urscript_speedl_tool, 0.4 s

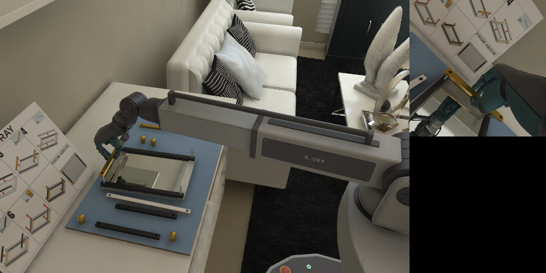R -297 760 835, 5 100 5, -99 5 10, 10, tips 15 35 122, 23 61 122, 6 59 123, -8 29 64, -17 31 56. Base. Camera 839, 1 63 78, 100 -2 0

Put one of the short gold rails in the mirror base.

speedl(in_tool([0.003, 0.001, 0.022, 0.00, 0.00, 0.00]), a=5)
rq_move(255)
set_thumb([0.000, 0.000, 0.000])
set_index([0.000, 0.000, 0.000])
set_middle([0.000, 0.000, 0.000])
set_ring([0.000, 0.000, 0.000])
set_little([0.000, 0.000, 0.000])
set_base([0.000, 0.000, 0.000])
